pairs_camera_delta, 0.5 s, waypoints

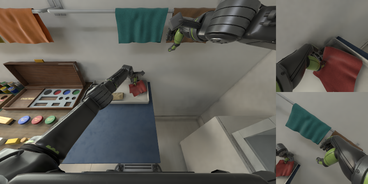R 138 -210 396, -15 18 97, -5 -98 18, 37, tips 15 21 125, 21 72 125, 4 73 126, -12 74 122, -27 76 110. L -19 -74 816, 7 72 69, -24 69 -69, 1, tips 16 -39 123, 21 -58 125, 4 -53 123, -12 -54 122, -28 -56 109. Base. Head 0 49. Camera 1391, 0 -66 -75

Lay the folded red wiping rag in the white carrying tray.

R: position x=+0 y=-2 z=+3 rotation rx=-0.4 ry=-0.3 rz=-0.2 grip=+1 thumb thumb_x=+0 thumb_y=+0 thumb_z=-1 index index_x=+0 index_y=+0 index_z=+0 middle middle_x=+0 middle_y=+0 middle_z=+0 ring ring_x=+0 ring_y=+0 ring_z=+0 little little_x=+0 little_y=+0 little_z=+0 | L: position x=+2 y=+2 z=-4 rotation rx=+0.6 ry=-4.1 rz=-3.1 grip=-1 thumb thumb_x=+0 thumb_y=-12 thumb_z=-4 index index_x=+0 index_y=+7 index_z=-2 middle middle_x=+0 middle_y=-2 middle_z=+1 ring ring_x=+0 ring_y=+1 ring_z=+0 little little_x=+0 little_y=-1 little_z=+0 | base forward=+0 left=+0 turn_left=+0.0
